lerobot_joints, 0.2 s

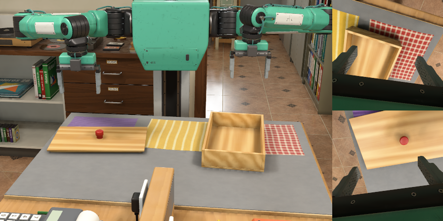R joints 99 47 -88 91 -84 98 -135, 631 -287 206, 0 0 -100, 0 100 0, 110. L joints 105 61 -90 119 103 -98 59, 484 288 216, 0 0 -100, 0 100 0, 110. Torso joints 538. Base. Camera 2082 46 711, -93 -3 -37, -3 100 0
{"right_j1.pos": 98.7, "right_j2.pos": 47.4, "right_j3.pos": -88.0, "right_j4.pos": 91.5, "right_j5.pos": -83.9, "right_j6.pos": 98.1, "right_j7.pos": -135.4, "right_grip.pos": 100, "left_j1.pos": 104.7, "left_j2.pos": 61.1, "left_j3.pos": -89.9, "left_j4.pos": 119.1, "left_j5.pos": 102.6, "left_j6.pos": -97.8, "left_j7.pos": 58.9, "left_grip.pos": 100, "t1.pos": 537.9, "forward.pos": 0.0, "left.pos": 0.0, "turn_left.pos": 0.0}

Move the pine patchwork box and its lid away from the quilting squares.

{"right_j1.pos": 98.7, "right_j2.pos": 47.6, "right_j3.pos": -88.0, "right_j4.pos": 91.7, "right_j5.pos": -83.9, "right_j6.pos": 98.1, "right_j7.pos": -135.3, "right_grip.pos": 100, "left_j1.pos": 104.8, "left_j2.pos": 61.1, "left_j3.pos": -89.8, "left_j4.pos": 119.3, "left_j5.pos": 102.6, "left_j6.pos": -97.8, "left_j7.pos": 59.1, "left_grip.pos": 100, "t1.pos": 537.9, "forward.pos": 28.9, "left.pos": 40.4, "turn_left.pos": -2.6}
